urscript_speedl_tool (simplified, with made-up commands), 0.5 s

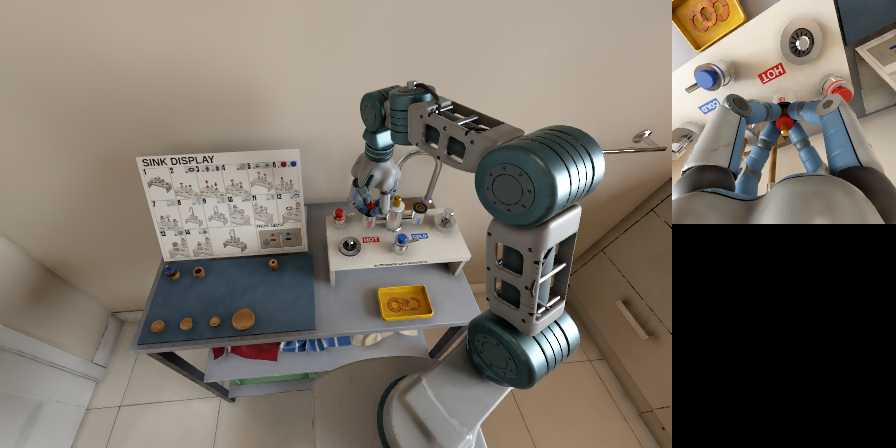R 89 531 504, 0 100 0, -40 0 92, 18, tips 0 -18 156, 20 0 157, 0 19 157, -19 0 157. Base. Head -5 50. Camera 722, 0 77 64, 100 0 0

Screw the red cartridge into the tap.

speedl(in_tool([0.000, 0.000, 0.001, 0.00, -0.01, 1.95]), a=5)
rq_move(250)
set_thumb([0.000, 0.000, 0.000])
set_index([0.000, 0.000, 0.000])
set_middle([0.000, 0.000, 0.000])
set_ring([0.000, 0.000, 0.000])
set_base([0.000, 0.000, 0.000])
set_head([0.00, 0.00])
